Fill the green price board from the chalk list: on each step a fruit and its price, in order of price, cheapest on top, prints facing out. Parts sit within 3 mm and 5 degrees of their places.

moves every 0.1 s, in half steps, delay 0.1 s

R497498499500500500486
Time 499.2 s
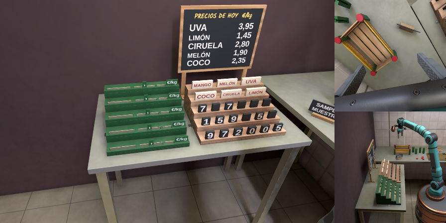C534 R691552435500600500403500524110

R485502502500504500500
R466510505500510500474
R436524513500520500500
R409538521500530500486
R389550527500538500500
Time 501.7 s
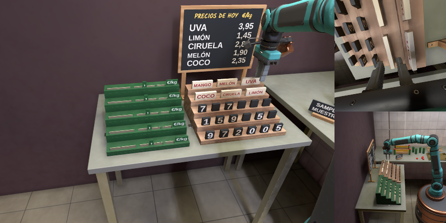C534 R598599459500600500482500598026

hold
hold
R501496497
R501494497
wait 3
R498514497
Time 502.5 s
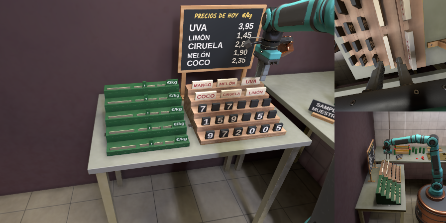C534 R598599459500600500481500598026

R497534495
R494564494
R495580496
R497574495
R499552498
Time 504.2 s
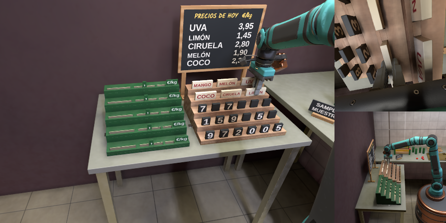C534 R597616458500600500481500598010

R498444497
R494436497
R479434496
R463438495
R441446492
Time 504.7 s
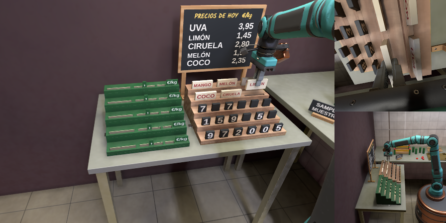C534 R595605458500600500481500598010

R421456489
R401464487500500500500
R389470486
R381476484
R376480482
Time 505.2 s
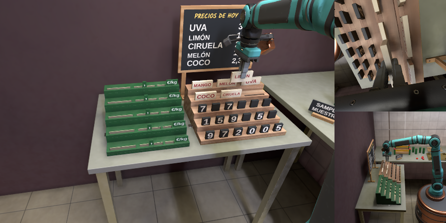C534 R574595455501600500482500598010

R370484481
R368486482
R367488483
R367488483
R367488483
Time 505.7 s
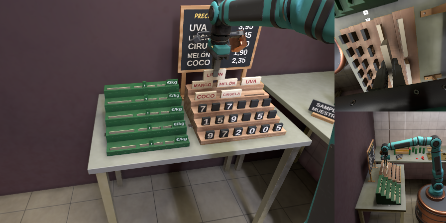C534 R544592452501600500482500598010

R368490482
R368490482
R367492483
R367490483
R366490481
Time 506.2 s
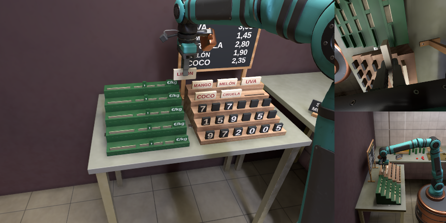C534 R514591448501600500481500598010

R368488482
R367490483
R368492482
R367494483
R371496483
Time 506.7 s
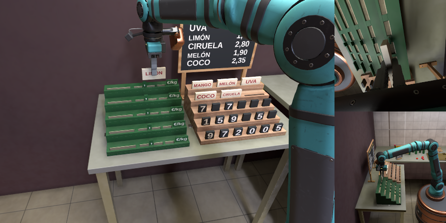C534 R483589444501600500481500598010

R374502483
R383508483
R395514485
R422520488
R449524492
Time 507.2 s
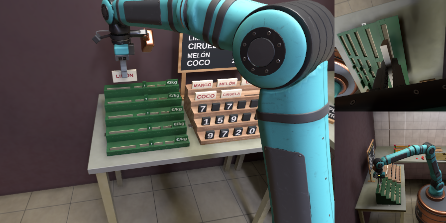C534 R458590441501600500481500598010

R474526494
R491524496
hold
R502504499
hold
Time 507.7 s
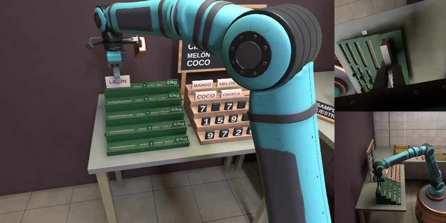C534 R451596440500600500481500598010

hold
R503500496
R502504495502500499500
R500506496
R500508496
R501510497
R501510497
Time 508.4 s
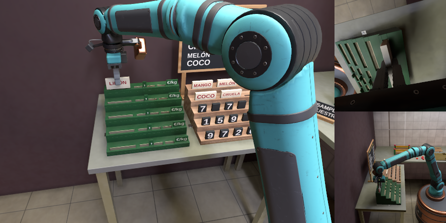C534 R451598440500600501481500598010

R501510497
R501508497
R501506497
R502502499
hold
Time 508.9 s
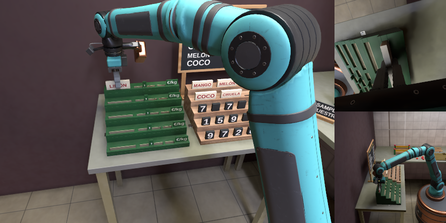C534 R451601440500600501481499598010

hold
R501500497500500500516
hold
hold
hold
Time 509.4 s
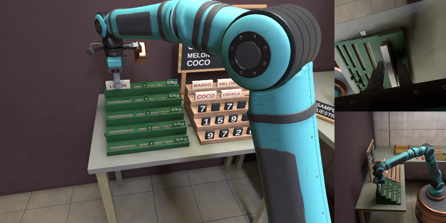C534 R451601440500600500481500598026

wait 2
R502478499
R503460498
R503448498
R511450499
R532462505
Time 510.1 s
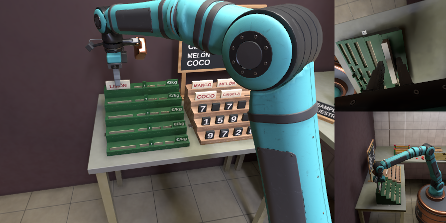C534 R451596440500600500481500598026

R559470511
R585480517
R603486520
R617494524
R627496526
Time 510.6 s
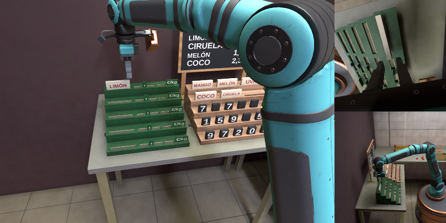C534 R465591443500600500481500598026

R629500526
R632500527
R632504527
R634506526
R634506526
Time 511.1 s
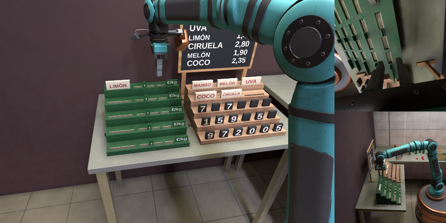C534 R494591450499600500481500598026

R632508527
R632508527
R632510527
R632510527
R631512525
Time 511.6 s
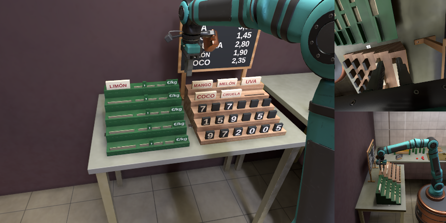C534 R524594457499600500481500598026

R631516525
R629516526
R622520526
R611522523
R587526516
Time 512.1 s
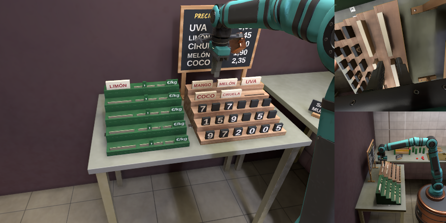C534 R553598463499600500481500598026

R561526512
R532530505
R514534501
R503536498
R501534497
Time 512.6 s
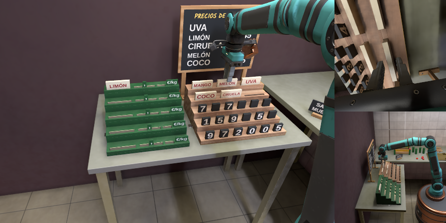C534 R566605466500600500481500598026

R501522497
hold
hold
hold
R501496497500500500474
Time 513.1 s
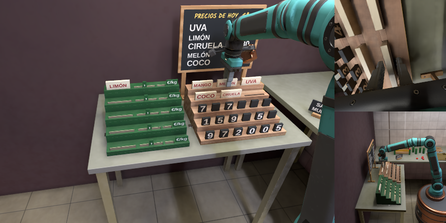C534 R566610466500600500481500598026

hold
hold
hold
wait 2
R501480497
R499464498
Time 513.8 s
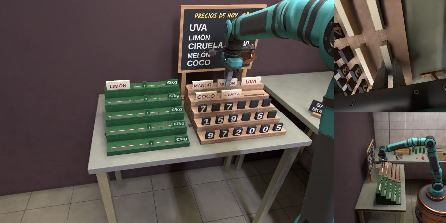C534 R566610466500600500481500598010

R496444497
R490436494
R478436489
R463440486
R443450479
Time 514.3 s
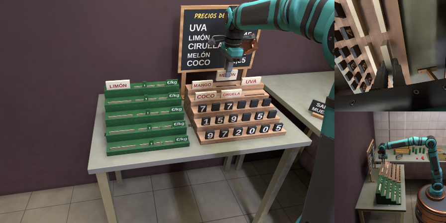C534 R563598465500600500481500598010

R428460474
R413470466
R402478463
R392484462
R386490460
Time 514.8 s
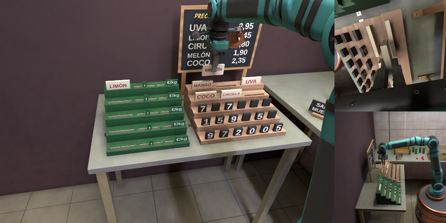C534 R544590458501600500481500598010

R380494457
R377498456
R376502455
R376506455
R374508456
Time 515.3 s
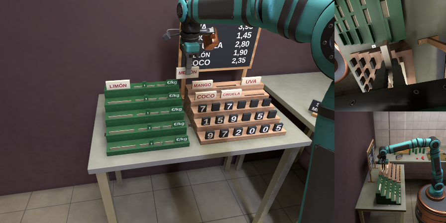C534 R517590449501600500481500598010

R374510456
R374514456
R374516456
R374518456
R376518455
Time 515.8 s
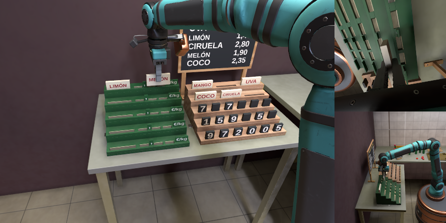C534 R488594439501600500481500598010

R379520455
R384520460
R394520463
R408524467
R434524475
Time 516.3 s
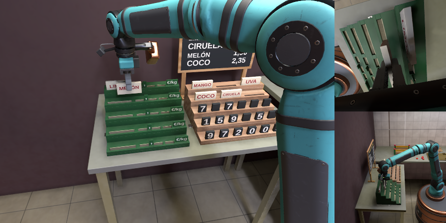C534 R463599431501600500481500598010

R456524483501500502500
R479524491
R493522495
R501514497
hold
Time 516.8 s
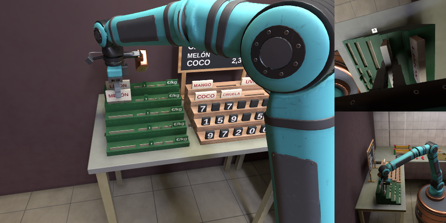C534 R453605428500600501481499598010

hold
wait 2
R501502497
R501506497
R501510497
R502510499
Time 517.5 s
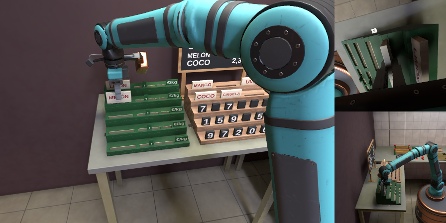C534 R453607428500600501481499598010

R502510499
R502510499
R501508497
hold
hold
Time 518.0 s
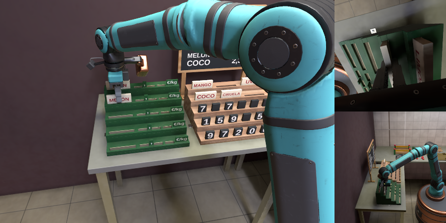C534 R453610428500600501481499598010

R501498497500500500516
hold
hold
hold
hold
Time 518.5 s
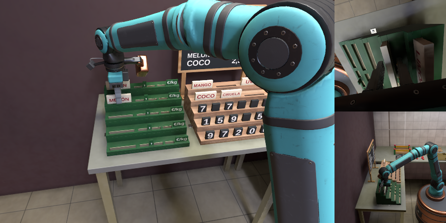C534 R453610428500600501481499598026

hold
hold
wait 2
R502476499
R502458499
R506450499
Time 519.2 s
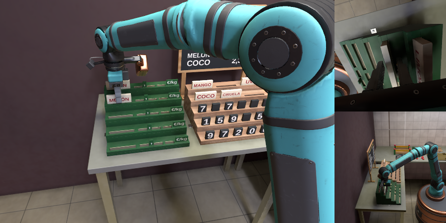C534 R453608428500600501481499598026

R512458500
R535466506
R561470512
R596478520
R618490523
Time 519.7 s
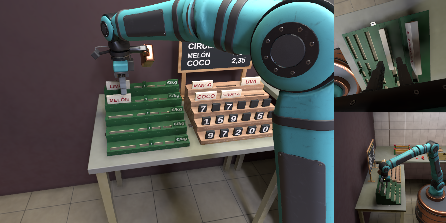C534 R459600429500600501481499598026

R631498525
R634502526
R632502527
R632504527
R632502527
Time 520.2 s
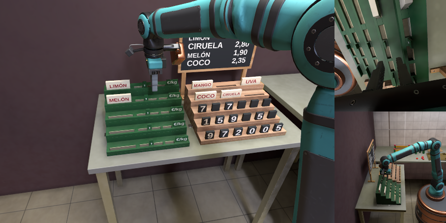C534 R490600436499600500481499598026

R632502527
R634502526
R634504526
R634506526
R629510526
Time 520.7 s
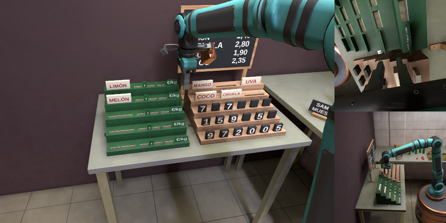C534 R517601442499600500481500598026

R611522523
R588538518
R551548510
R523552503
R506546499
